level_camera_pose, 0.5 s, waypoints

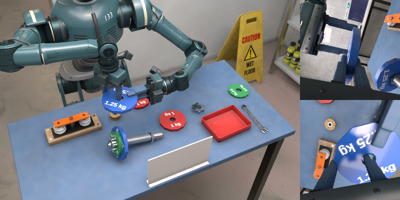R -138 824 891, 0 100 0, 82 0 -57, 54. L -71 832 887, -91 0 -42, -1 100 1, 14. Base. Camera 1056, 0 69 72, 100 0 0
R466706473500600500582500443054 L482708472409500458499600501014 B500500500

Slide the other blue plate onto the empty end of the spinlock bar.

R466705473500600498582499443069 L482708472409500458500600501000
